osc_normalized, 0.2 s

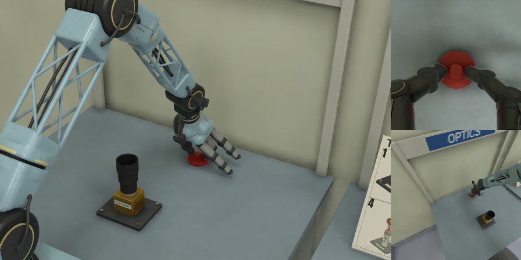R 847 -29 36, 37 4 -93, -2 -100 -5, 26, tips 0 -26 175, 30 120 161, 0 23 177, -30 124 158. Base. Camera -512 -731 1063, 75 39 -53, 47 -88 2

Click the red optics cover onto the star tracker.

[0.000, 0.000, 0.000, 0.000, 0.000, 0.000, 0.74, 0.000, 0.023, -0.005, 0.000, -0.007, 0.007, 0.000, -0.024, -0.008, 0.000, -0.008, 0.002, 0.000, 0.000, 0.000]
